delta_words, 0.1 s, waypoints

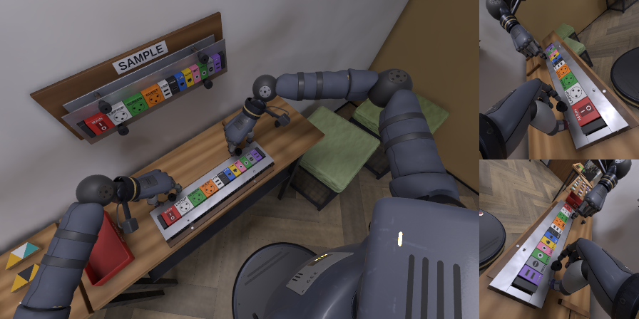R -7 643 395, 0 100 0, -78 0 -62, 27, tips 15 18 124, 15 76 125, 6 43 74, -10 40 65, -21 39 59. L -224 643 224, 0 100 0, -79 0 -62, 26, tips 15 -18 124, 15 -76 125, 6 -43 74, -10 -40 65, -21 -39 59. Base. Camera 711, -1 88 48, 100 2 0

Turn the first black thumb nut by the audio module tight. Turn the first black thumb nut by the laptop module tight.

R right 8 down 6 away 25 cw 1 open 1t501501500i500500500m500500500r500500501l500500500 L left 8 down 1 near 23 cw 1 close 1t500500500i500500499m500500499r500500501l500500501 B500500500
